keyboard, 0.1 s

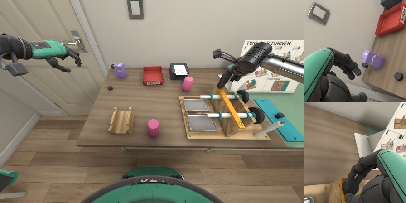R 359 354 395, 0 100 0, 57 0 82, 25, tips 14 26 124, 24 66 126, 6 65 125, -10 41 57, -22 41 52. L -349 253 397, -7 91 41, -69 25 -68, 32, tips 15 -23 124, 23 -70 125, 6 -70 125, -10 -40 66, -22 -39 59. Base. Head 0 46. Camera 494, 0 78 62, 100 0 0

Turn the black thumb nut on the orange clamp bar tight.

R> z2 little 0 -1 1
